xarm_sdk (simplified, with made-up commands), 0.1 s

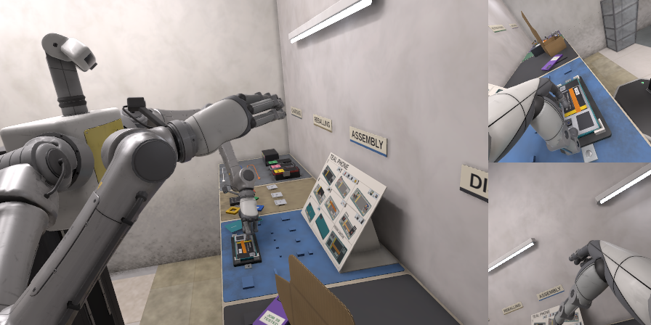R 508 -221 553, 36 90 -24, 88 -24 41, 104, tips 9 -10 133, 25 112 135, 7 113 135, -11 113 131. L 443 232 31, -14 -5 -99, -20 98 -2, 29, tips 14 -19 123, 16 -81 124, 7 -47 80, -11 -43 71. Base. Camera 511 -778 628, -3 96 -28, 99 0 -13
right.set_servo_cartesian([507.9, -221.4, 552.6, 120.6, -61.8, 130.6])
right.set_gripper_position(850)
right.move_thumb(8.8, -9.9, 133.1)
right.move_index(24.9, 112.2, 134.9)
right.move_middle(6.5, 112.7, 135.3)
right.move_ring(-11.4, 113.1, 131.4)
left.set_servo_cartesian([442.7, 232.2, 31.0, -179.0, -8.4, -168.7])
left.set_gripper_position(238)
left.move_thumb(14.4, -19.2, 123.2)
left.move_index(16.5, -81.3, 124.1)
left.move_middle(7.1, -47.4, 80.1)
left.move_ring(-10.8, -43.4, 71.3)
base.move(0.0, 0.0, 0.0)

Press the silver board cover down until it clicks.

right.set_servo_cartesian([507.6, -221.8, 552.5, 120.5, -61.8, 130.7])
left.set_servo_cartesian([435.9, 239.9, 29.3, -178.6, -11.4, -173.7])
left.set_gripper_position(144)
left.move_thumb(16.0, -26.8, 122.7)
left.move_index(17.5, -74.5, 123.7)
left.move_middle(7.1, -47.4, 80.2)
left.move_ring(-10.9, -43.7, 70.5)
base.move(0.0, -0.1, 0.0)
